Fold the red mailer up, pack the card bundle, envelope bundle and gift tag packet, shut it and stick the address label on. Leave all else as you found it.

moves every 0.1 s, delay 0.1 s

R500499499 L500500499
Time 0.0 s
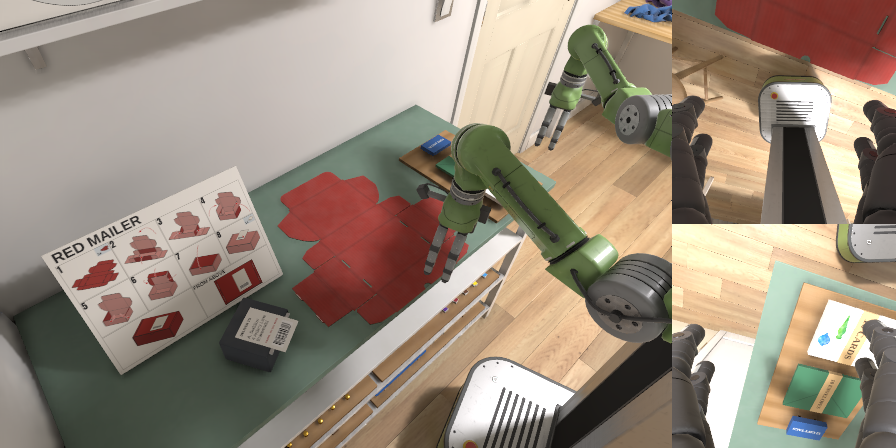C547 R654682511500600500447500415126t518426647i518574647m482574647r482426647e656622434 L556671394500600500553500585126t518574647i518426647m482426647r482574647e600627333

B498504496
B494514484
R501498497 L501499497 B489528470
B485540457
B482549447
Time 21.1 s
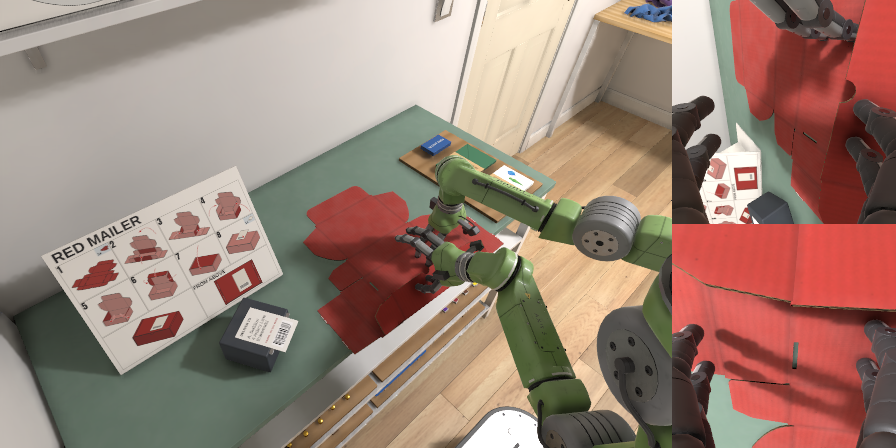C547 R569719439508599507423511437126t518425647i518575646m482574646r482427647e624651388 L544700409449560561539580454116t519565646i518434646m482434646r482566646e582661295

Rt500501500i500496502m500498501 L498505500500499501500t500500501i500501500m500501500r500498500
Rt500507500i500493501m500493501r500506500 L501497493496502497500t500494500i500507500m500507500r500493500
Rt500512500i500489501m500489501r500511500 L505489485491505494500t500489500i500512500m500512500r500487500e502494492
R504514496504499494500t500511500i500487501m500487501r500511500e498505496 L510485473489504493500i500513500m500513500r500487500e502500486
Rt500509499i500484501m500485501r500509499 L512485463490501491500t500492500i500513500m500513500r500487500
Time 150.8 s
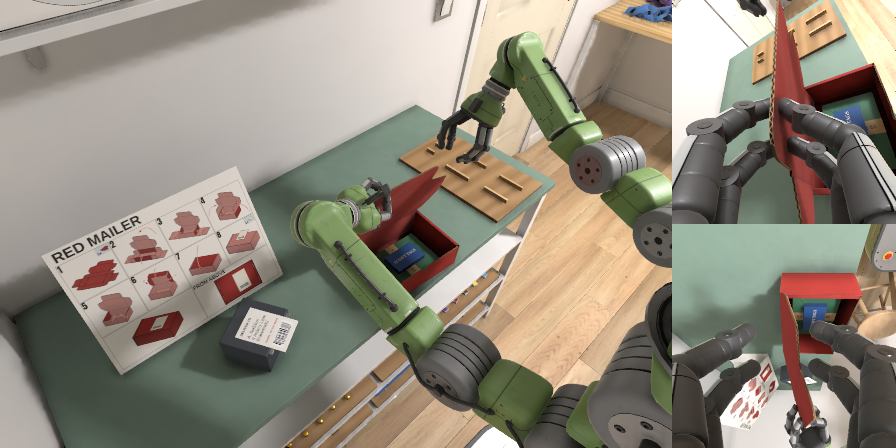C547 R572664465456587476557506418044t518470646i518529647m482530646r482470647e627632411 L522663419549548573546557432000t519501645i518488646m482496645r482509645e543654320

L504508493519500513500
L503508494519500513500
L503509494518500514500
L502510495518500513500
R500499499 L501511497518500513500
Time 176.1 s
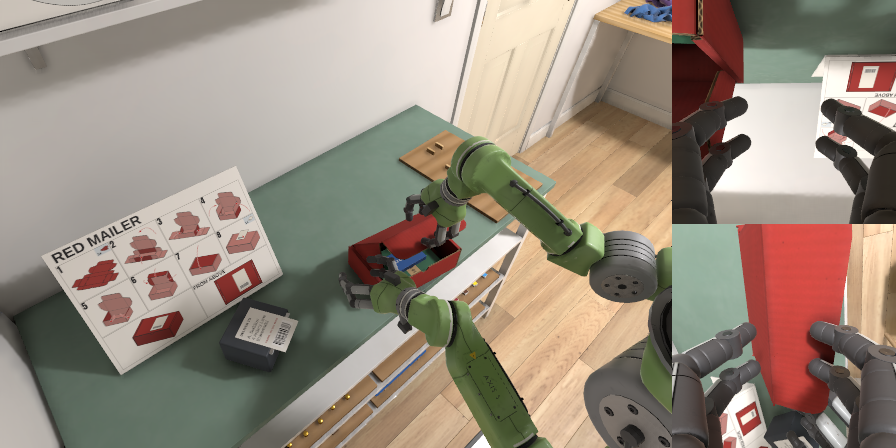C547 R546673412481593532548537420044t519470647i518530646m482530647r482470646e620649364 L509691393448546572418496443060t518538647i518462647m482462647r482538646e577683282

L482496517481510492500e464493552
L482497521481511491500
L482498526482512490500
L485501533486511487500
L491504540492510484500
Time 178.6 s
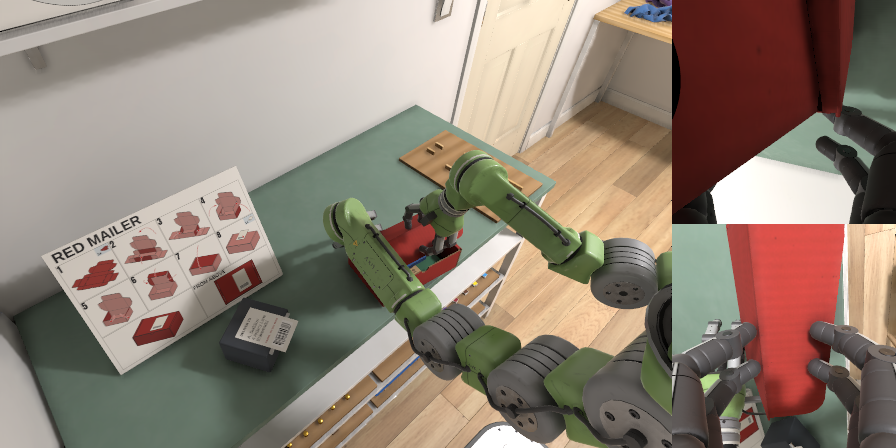C547 R546681412481593533547538420044t519470647i518530646m482529646r482470646e622653362 L511708439514579559407531480060t518538647i518462646m482462647r482538646e544662336

R498517504
R498517504 Li500500501
R499517503
R500517502
R500516501
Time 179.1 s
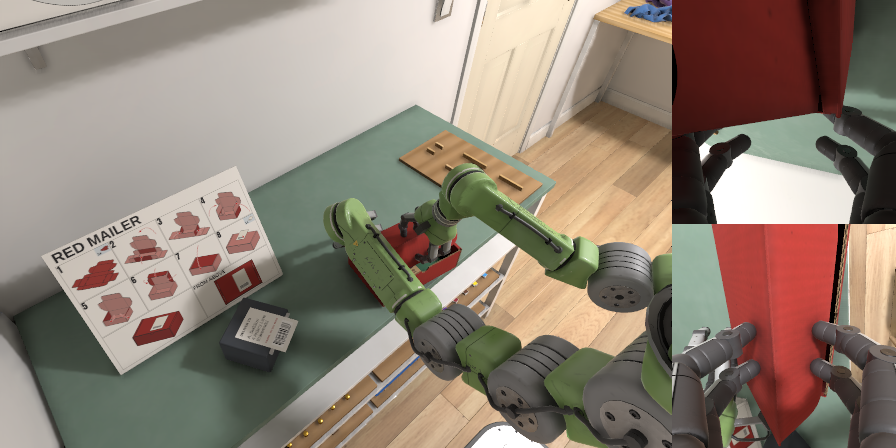C547 R545690414481593532547538420045t519470647i518531646m482532647r482470646e623657363 L511708438514579559407531480060t518538647i518462647m482462647r482538646e544662336

R500514500m500498501
R501513500i500497500m500497500
R502513498t500503500i500494500m500494499r500504500
R503512497t500506499i500489498m500488497r500509499
R504510494
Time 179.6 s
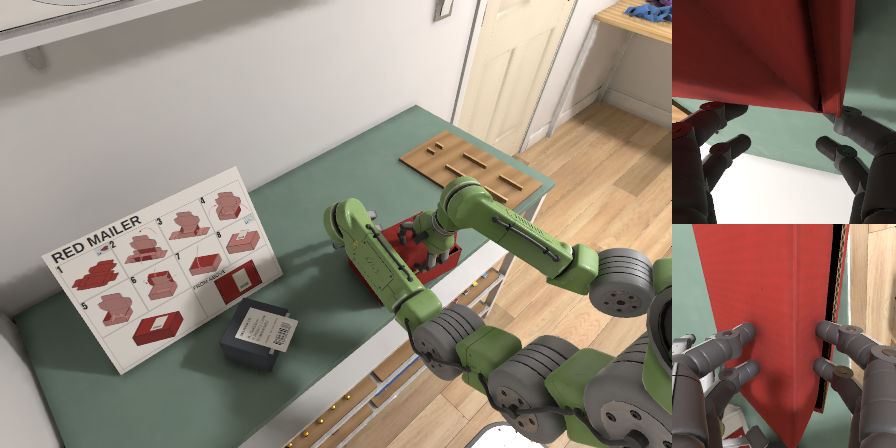C547 R545696413481592533547538420048t519470646i518534647m482534647r482470646e624660362 L511708438514579559407531480060t518538647i518462647m482462647r482538646e544662336

R507505489m500490498
R509503486t500505499i500493498m500494499r500509498 L501500499
R510503485t500507499i500494499m500494499r500510498
R508506487
R506512492t500501500i500500501m500499500r500503500
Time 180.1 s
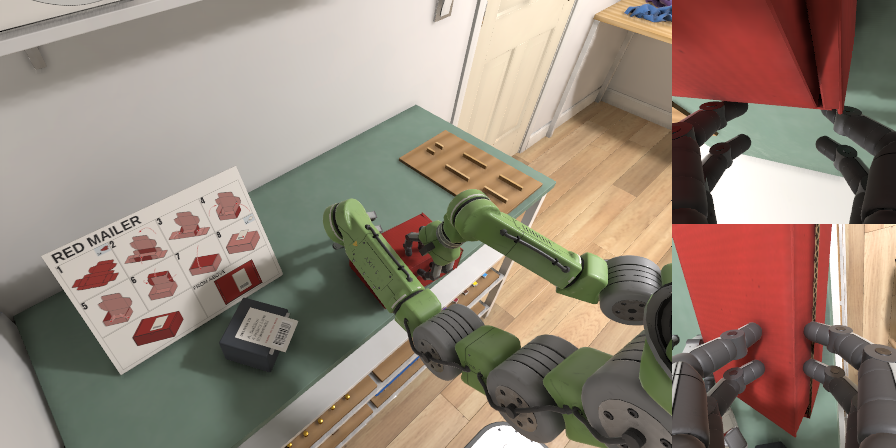C547 R548699408480592533547539420032t519475646i518524645m482524645r482475646e629662359 L511708438514580559407531480060t518538647i518462647m482462647r482538646e544662336

R503516496i500502500m500501500r500501500
R501517498t500498501i500503501m500503501r500499501
R501517499t500500501i500501501m500504503r500502501
Rr500502500
Rm500509506r500503500
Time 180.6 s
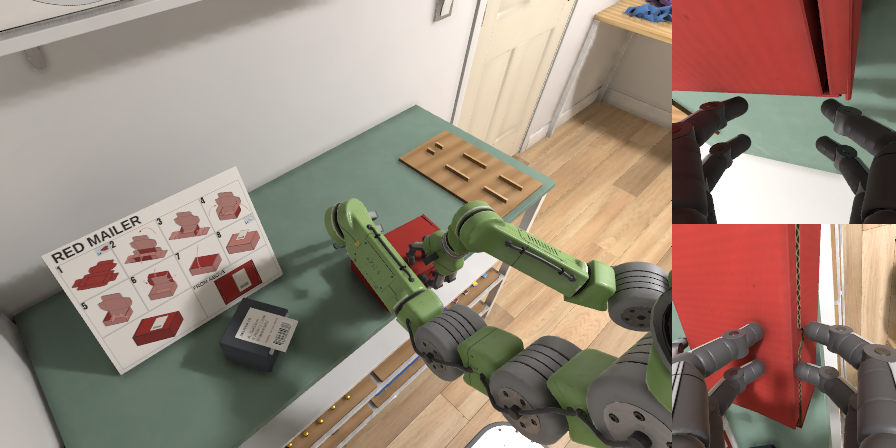C547 R549704406479592533546539420034t519475647i518525646m482516641r482474646e632663357 L512708438514579559407530481060t518538647i518462647m482462647r482538646e544662336

hold
Ri500501500
hold
Rm500511506
R500509501r500503500
R500501501500499498500
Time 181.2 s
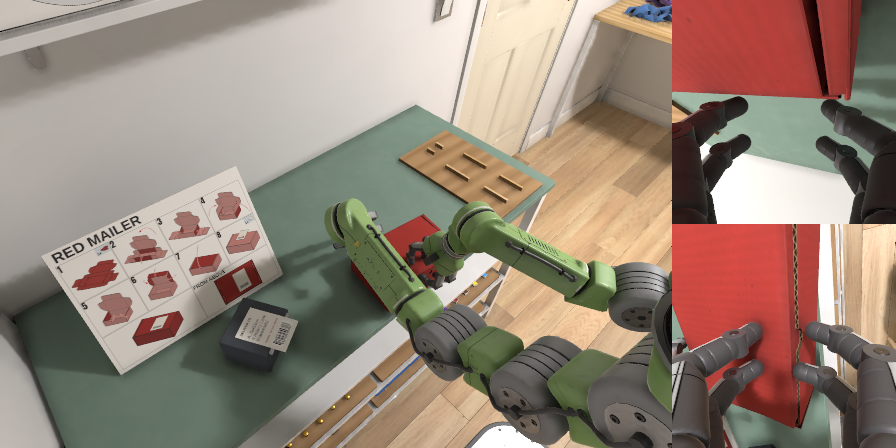C547 R549704406479592533546539420035t519475647i518526646m482515641r482473647e632663357 L512708438514579559407530481060t518538647i518462647m482462647r482538646e544662336

R500492501500498498500t500501500
R500484501500498499500
R499480503t500496500i500502500m500511503r500497500
R495484509t500494500i500504500m500507501r500494500
R492492512i500504500r500495500
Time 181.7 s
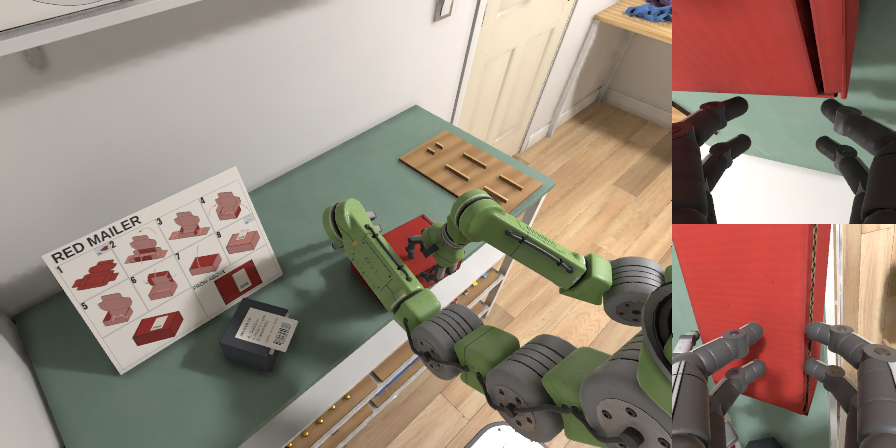C547 R548698407480593532549538421037t519474647i518527646m482527647r482474647e630661358 L511708439514579559407531480060t518538647i518462647m482462647r482538646e544662336

R493502510m500502500
R495509507
R498512505
R499510503
R498506504
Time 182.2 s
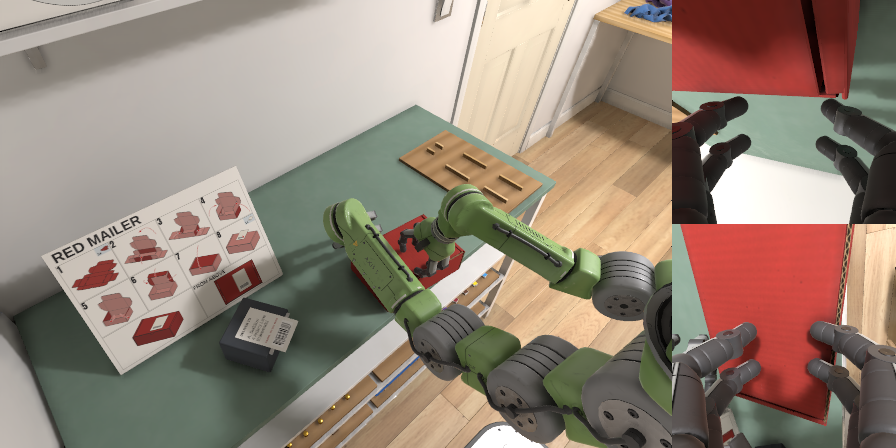C547 R545700412480593532549537421044t519470647i518530646m482529647r482470647e626661361 L511708438514579559407531480060t518538647i518462647m482462647r482538646e544662336

R498503504
Rm500501500
R500502501
hold
hold
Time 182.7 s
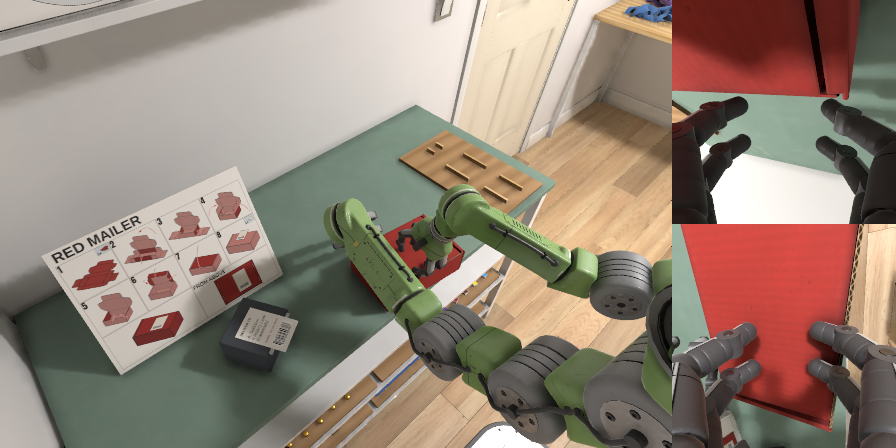C547 R544701413480593532549537421043t519470647i518530646m482530646r482470647e625661362 L511708438514579559407531481060t518538647i518462647m482462647r482538646e544662336

R502491498t500505500i500496501m500496501r500505500 L493491493500499500500t500499500i500502500m500502500r500498500
R504481496500501500500t500511500i500491501m500491501r500510500 L485483487501496499500t500493499i500509499m500509499r500491499
R505477500498507501500t500513500i500488500m500488500r500512500 L485480482504490497500t500498500i500502500m500502500r500498500
R506480505497514501500t500513500i500487500m500487500r500513500 L489481478507484496500
R506486510495519500500t500506500i500494500m500494500r500506500 L493485478509480495500i500497500
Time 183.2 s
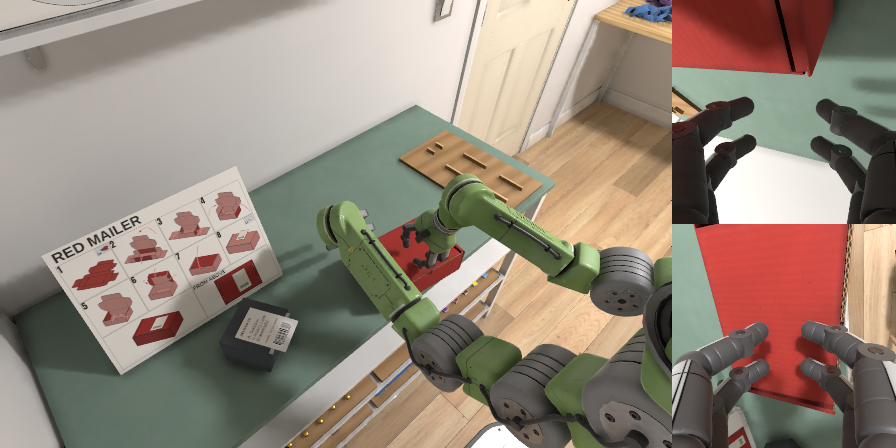C547 R546694414482593531543536417022t519482647i518520647m482521647r482480647e625659362 L505701433509577563410534472052t518534646i518467647m482467646r482533646e543664332

R505493513494520500500t500504500i500494500m500494500r500506500 L497489482510479494500
R505496515494521501500t500504498i500494498m500494498r500505498 L498492483510479494500m500499500
R505497515495521501500t500510496i500486494m500486494r500514494 L498492484509479494500
R506496516495521500500t499500500i500499500m500498500r500501500 L499492483509479494500
R505496515494521501500t500497502 L500492482510479495500
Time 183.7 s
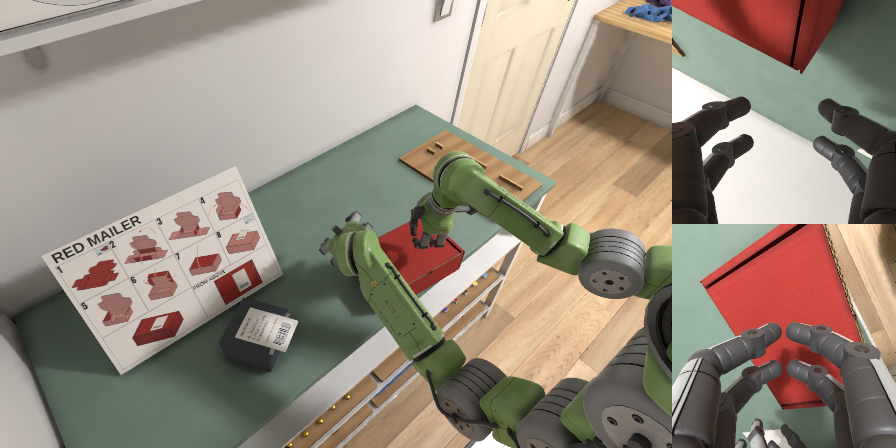C547 R549691421492596527507527404000t519493644i518507644m482507644r482493644e619652367 L502695423489565575432550447056t518536647i518464646m482464646r482535646e552674317

R505496514494521501500 L500492482510479495500
R506496514495521501500i500502501 L500492481510478495500
R506496515495521500500 L501494481510479495500
R505496515494521501500m500501500 L502495481510479495500
R505496515494520501500 L501495480509479495500
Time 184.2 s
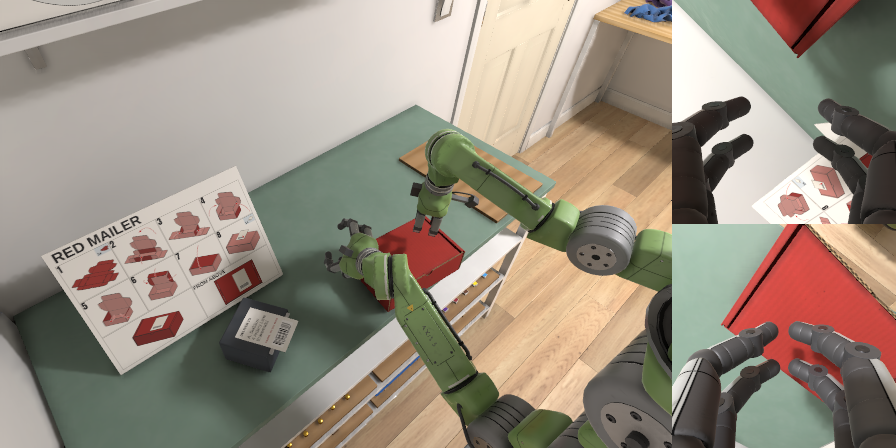C547 R552689429500598517468516407008t519488647i518512647m482511647r482488646e614645374 L501691413465553577462567436056t518536647i518464646m482464646r482535646e563680305

R506497515495520501500 L502496479509479495500
R506496515495521501500 L503496480509480495500
R506496515494521501500 L503497480509480495500
R506496515494521501500 L502498479509480495500
R505497514495521501500 L501498477509480495500
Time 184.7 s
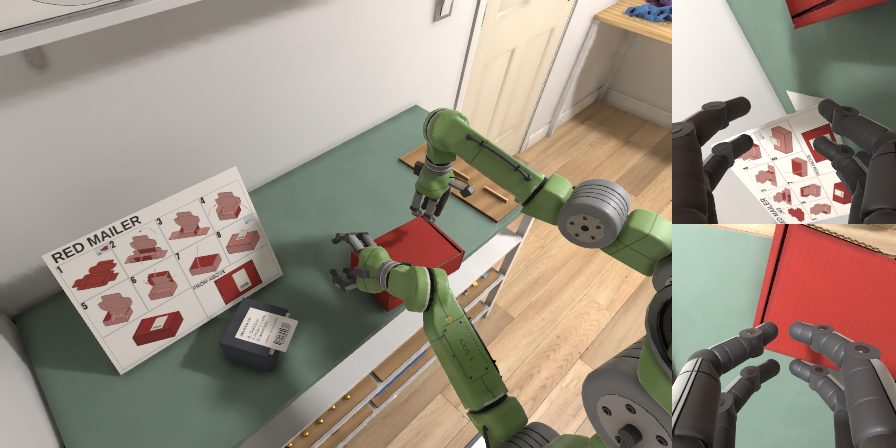C547 R555688437503600505434506425008t519488647i518512647m482512647r482488646e611637383 L501689402442546567494580440056t518536647i518464646m482464646r482535646e571681295

R505496514495519501500e496492516 L499498475509479495500e503500494
R505497512495517500500e497495516 L497499472509479494500e504503492
R503497507498511500500 L494499469509479494500
L489500466509478495500
R501499499 L483501462509478495500
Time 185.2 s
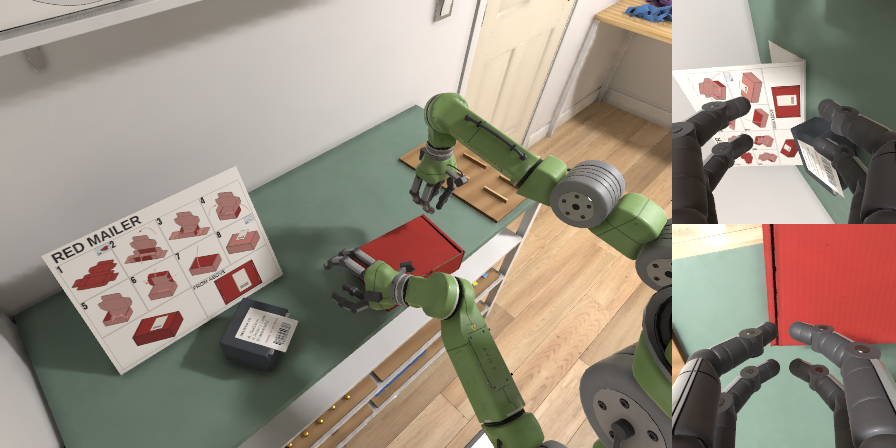C547 R557687443503600497415501447008t519488647i518512647m482512647r482488646e610632391 L498688386424544548523587458056t518536647i518464646m482464646r482535646e574683288

L478503458509479494500
L475503456509479494500
L476505458508480495500
L483513470505485496500
L490519482503491498500
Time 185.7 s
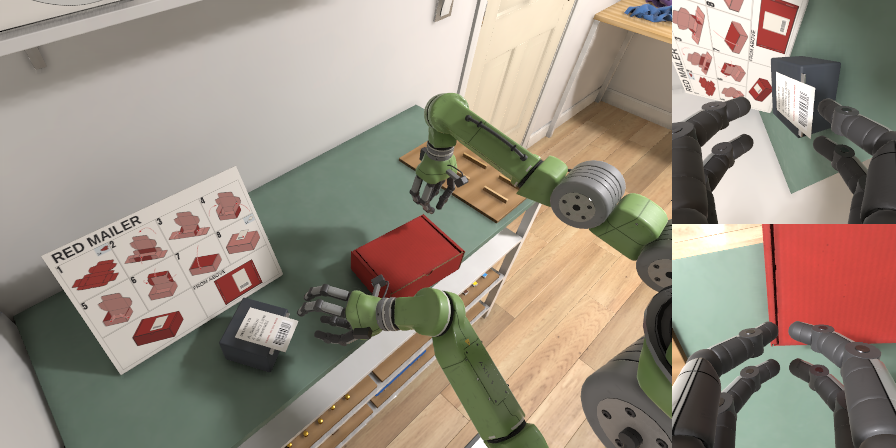C547 R557687443503600498415501447008t519488647i518512647m482512647r482488646e610632391 L485690364415546525544589485056t518536647i518464646m482464646r482535646e576682285

L496514492
L500505497500499500500
hold
hold
L496511502501500504500t500497500i500503500m500503500r500498500e501494499
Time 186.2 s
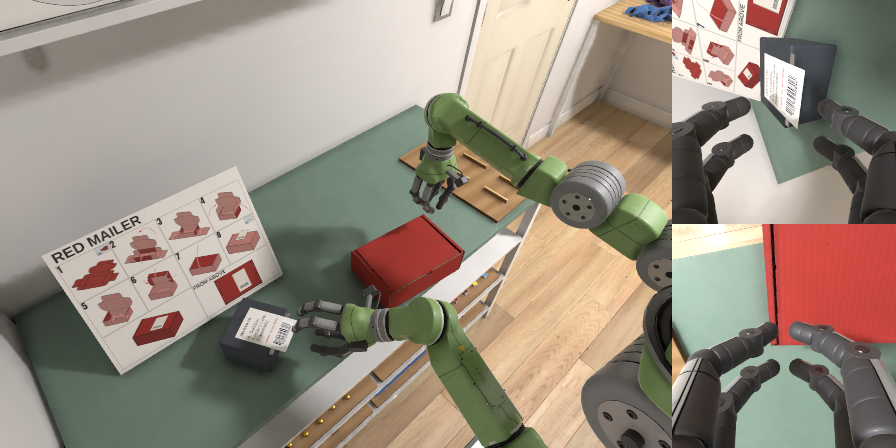C547 R557687443503600498415501447008t519488647i518512647m482512647r482488646e610632391 L484695361414547521545588489056t518536647i518464646m482464646r482535646e577683284

L491522504502500509500t500495500i500505500m500505500r500495500
L487524505502500509500t500495500
L484521506502501507500t500495500i500505500m500505500r500495500
L483512505502501505500t500495500i500505500m500505500r500495500
L485506503t500495500i500505500m500505500r500495500
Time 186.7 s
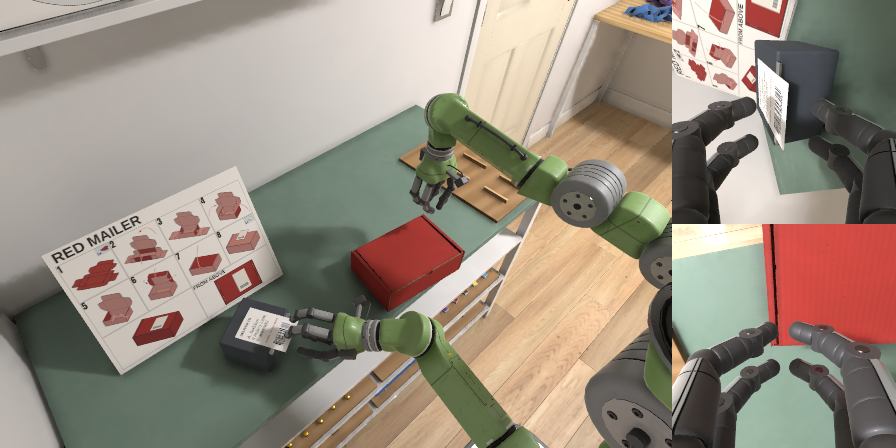C547 R557687443503600498415501447008t519488647i518512647m482512647r482488646e610631391 L477705364409535522534594492044t518529647i518470647m482470647r482530646e576682285

L492502501t500495500i500505500m500505500r500495500
L498499500t500495500i500505500m500505500r500495500
Lt500495500i500505500m500505500r500495500
Lt500495500i500505500m500505500r500496500
Lt500495500i500505500m500505500r500496500
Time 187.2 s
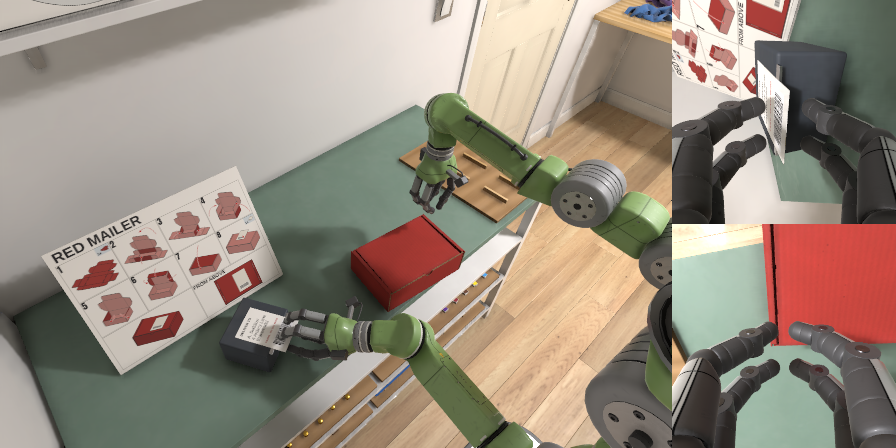C547 R557687443503600498415501447008t519488647i518512647m482512647r482488646e610631391 L473706365409534523533594492028t518521647i518477646m482477647r482523646e575683287

Lt500495500i500505500m500505500r500496500
Lt500495500i500505500m500505500r500496500
R501499499 Lt500495500i500505500m500505500r500496500
Lt500495500i500505500m500505500r500496500
Lt500495500i500505500m500505500r500496500
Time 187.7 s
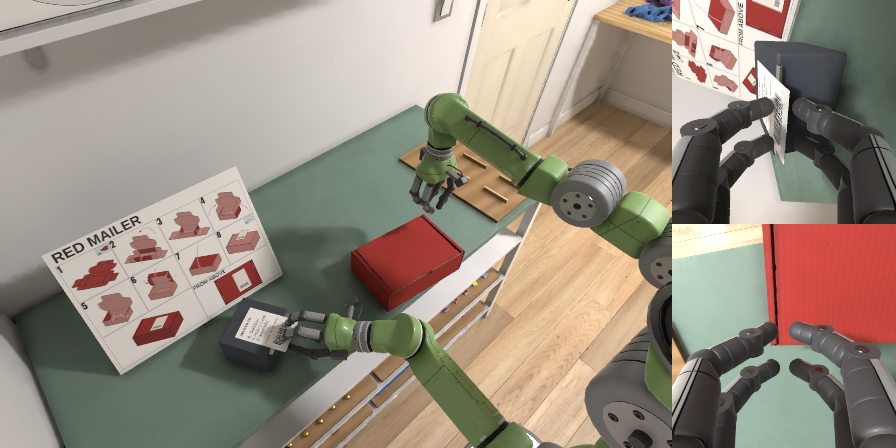C547 R557687443503600498415501447008t519488647i518512647m482512647r482488646e610631391 L473706365409534523533594492013t518513647i518484647m482484647r482517646e575683287

Lt500495500i500505500m500505500r500496500
Lt500495500i500505500m500505500r500496500
Lt500495500i500505500m500505500r500495500
Lt500496500i500505500m500505500r500495500
Lt500499500i500501500m500505500r500495500
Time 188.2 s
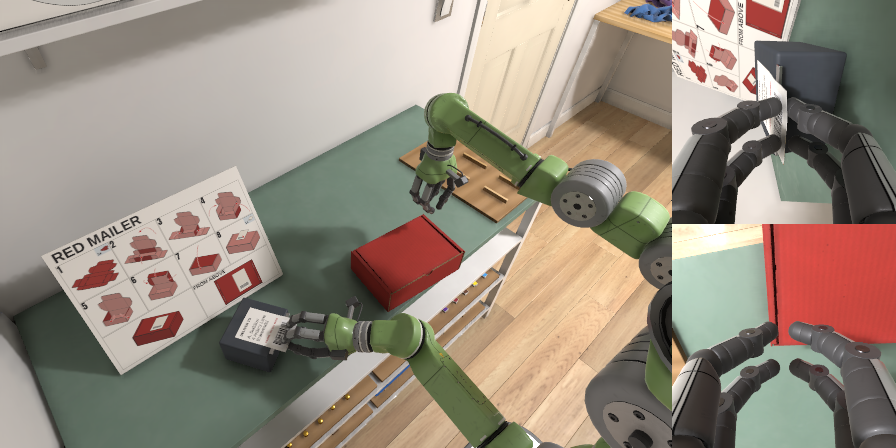C547 R557687443503600498415501447008t519488647i518512647m482512647r482488646e610631391 L473706365409534523533594492000t518506647i518491647m482491647r482511646e575683287

Lm500500499r500495500
L502495499m500500499r500495500
L504490498t500494498i500507497m500507497r500496498
L507487497t500491496i500513495m500513495r500493496
L511486496t500488494i500515493m500516493r500490494
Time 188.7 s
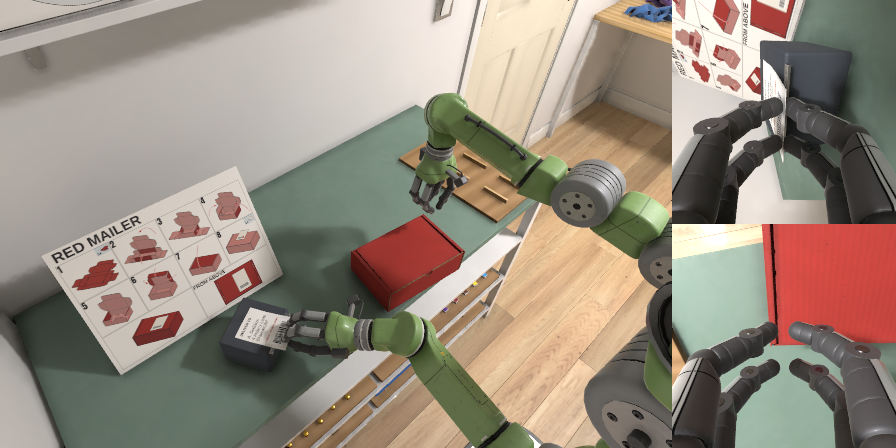C547 R556687443503600498415501447008t519488647i518512647m482512647r482488646e610631391 L474703364409534523533594492000t518505647i518492647m482493646r482506646e575683287

L513484496t500490495m500513494r500489494
L514483496m500511495r500488494
L516482496
L516479496
L513475497
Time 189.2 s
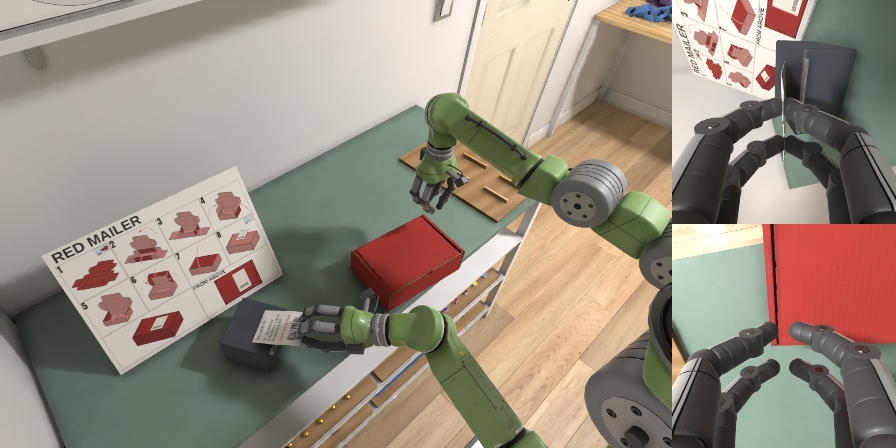C547 R557687443503600498415501447008t519488647i518512647m482512647r482488646e610631391 L482694362409534523533594492000t518504647i518493646m482495646r482507646e578682282

L510471497
L507472498
L504477499
L502487499
hold
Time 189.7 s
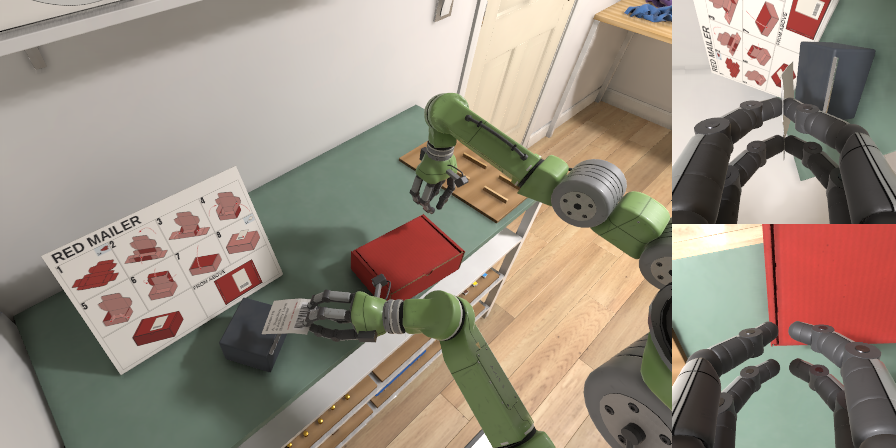C547 R557687443503600498415501447008t519488647i518512647m482512647r482488646e610631391 L486681361409534523533594492000t518504647i518493646m482495646r482507646e578680281

hold
L509500508500503500500
L520500516500506500500
L529500523500509500500
L534500528500511500500
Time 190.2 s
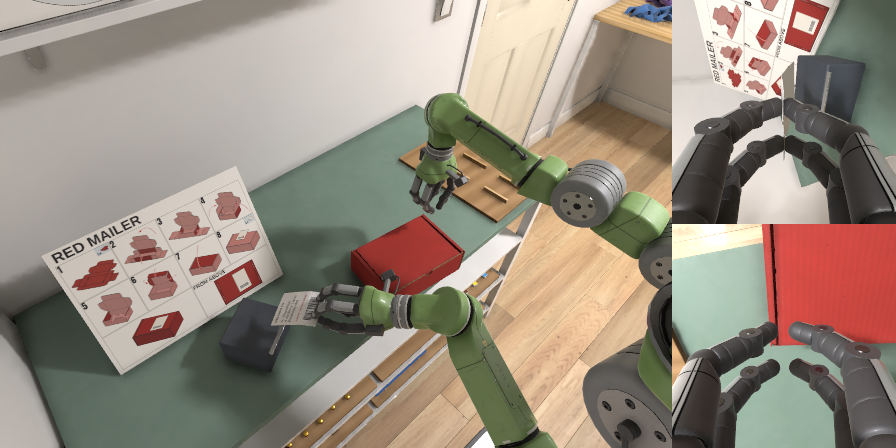C547 R556687443503600498415501447008t519488647i518512647m482512647r482488646e610631391 L491681366410534528533594490000t518504647i518493646m482495646r482507646e578680281

L536501531500512500500
L536501532500513500500
L536501532500513500500
L536501531500513500500
L536502531500512500500
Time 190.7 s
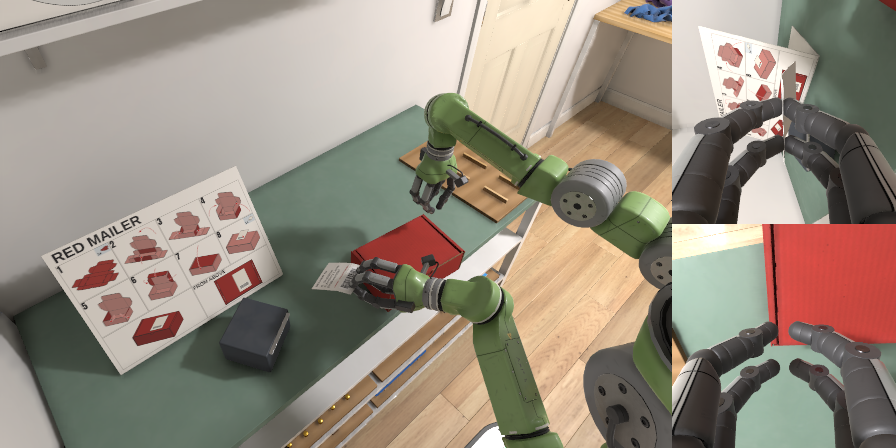C547 R557687443503600498415501447008t519488647i518512647m482512647r482488646e610631391 L511682384419534547529594483000t518504647i518493646m482495646r482507646e576680280

L535502530500512500500
L535502529500512499500
L534503528500511499500
L533503527501510500500
L533504526501510500500
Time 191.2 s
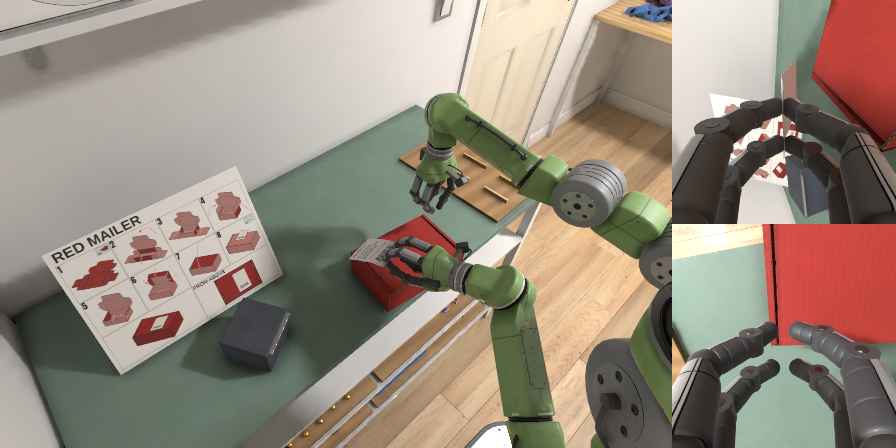C547 R557687443503600498415501447008t519488647i518512647m482512647r482488646e610631391 L530684400430534563525594477000t518504647i518493646m482495646r482507646e574681285

L533504526500510500500i500515493m500510496
L532505526500510500500
L530506525500509500500
L526508521500508499500
L516513512500505499500
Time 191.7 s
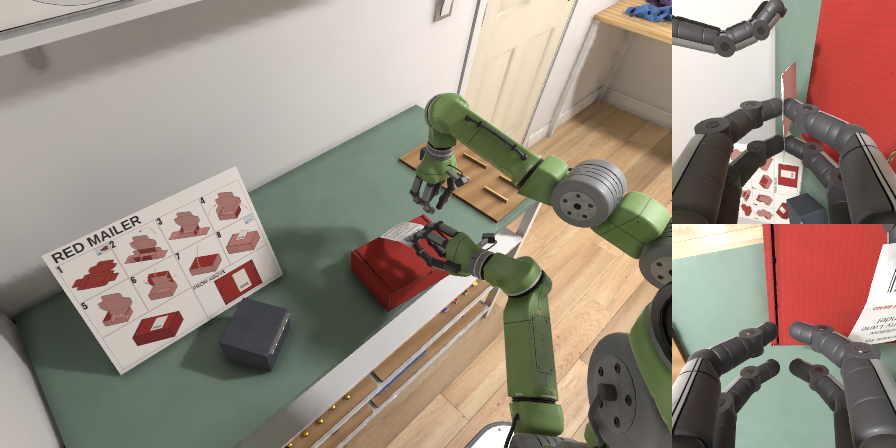C547 R557687443503600498415501447008t519488647i518512647m482512647r482488646e610631391 L548687414441534574521594473000t518504647i518493646m482495646r482507646e575681293

R499500498 L507518503
R494504493 L503517497497501498500
R487508488 L502513495494501496500
R483511486 L502511494491500494500
R482512485 L503511494489500492500
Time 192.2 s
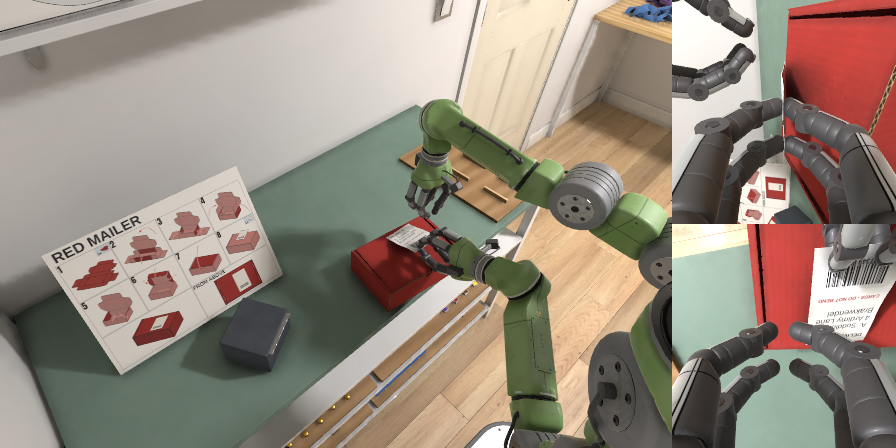C547 R553689440503600498415501447008t519488647i518512647m482512647r482488646e608632390 L551695415446541573524591467000t518504647i518493646m482495646r482507646e575681294

R483513485 L503511495487500491500
R483513484 L503509496488500492500
R486514483500500501500 L502505497493500495500
R489515484 L501501499497500498500
R493515488 L501499499
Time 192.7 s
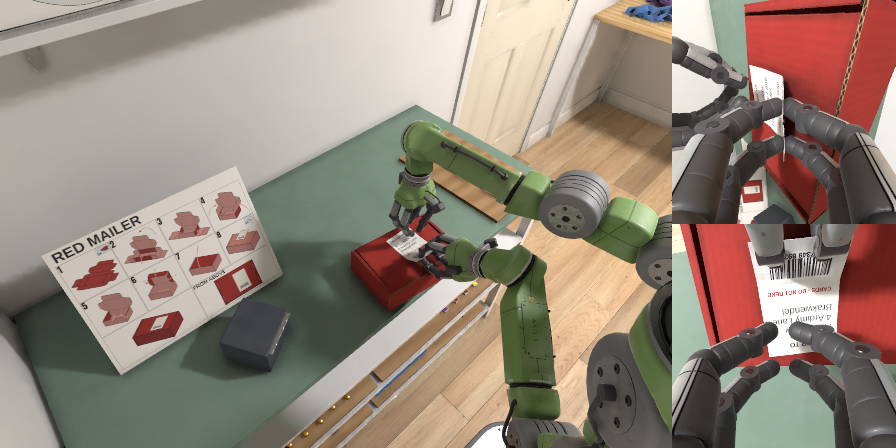C547 R543697432503600497415501447008t519488647i518512647m482512647r482488647e603634387 L553701413452559564534580451000t518504647i518493646m482495646r482507646e575680298

R497514494
R500513498
R501512499
R501513499
R502517499
